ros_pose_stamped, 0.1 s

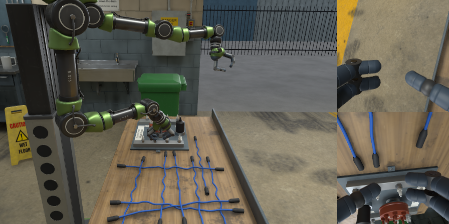R 406 14 139, -7 41 -91, -100 3 9, 30, tips 0 -24 130, 12 23 130, -12 23 130. L 836 281 448, 54 -42 -73, -82 -8 -56, 29, tips 0 24 130, 12 -23 131, -12 -23 131. Base. Camera 325 -1160 750, 10 93 -36, 99 -10 1
right_pose: {position: {x: 0.4057, y: 0.0137, z: 0.1395}, orientation: {x: -0.674, y: 0.708, z: 0.177, w: 0.117}}
right_gripper: {position: 0.0299}
right_thumb: {thumb_x: 0.0000, thumb_y: -0.0240, thumb_z: 0.1296}
right_index: {index_x: 0.0115, index_y: 0.0230, index_z: 0.1302}
right_middle: {middle_x: -0.0115, middle_y: 0.0230, middle_z: 0.1302}
left_pose: {position: {x: 0.8360, y: 0.2814, z: 0.4478}, orientation: {x: -0.638, y: 0.677, z: -0.364, w: 0.054}}
left_gripper: {position: 0.0294}
left_thumb: {thumb_x: 0.0000, thumb_y: 0.0240, thumb_z: 0.1296}
left_index: {index_x: 0.0115, index_y: -0.0225, index_z: 0.1308}
left_middle: {middle_x: -0.0115, middle_y: -0.0225, middle_z: 0.1308}
base: {forward: 0.0000, left: 0.0000, turn_left: 0.000}

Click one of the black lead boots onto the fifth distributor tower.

right_pose: {position: {x: 0.4077, y: 0.0183, z: 0.1384}, orientation: {x: -0.674, y: 0.708, z: 0.176, w: 0.114}}
right_gripper: {position: 0.0304}
right_thumb: {thumb_x: 0.0000, thumb_y: -0.0245, thumb_z: 0.1291}
right_index: {index_x: 0.0115, index_y: 0.0233, index_z: 0.1303}
right_middle: {middle_x: -0.0115, middle_y: 0.0233, middle_z: 0.1303}
left_pose: {position: {x: 0.8407, y: 0.2878, z: 0.4443}, orientation: {x: -0.638, y: 0.676, z: -0.365, w: 0.052}}
left_gripper: {position: 0.0299}
left_thumb: {thumb_x: 0.0000, thumb_y: 0.0242, thumb_z: 0.1297}
left_index: {index_x: 0.0115, index_y: -0.0220, index_z: 0.1302}
left_middle: {middle_x: -0.0115, middle_y: -0.0220, middle_z: 0.1302}
base: {forward: 0.0212, left: 0.0437, turn_left: -0.059}
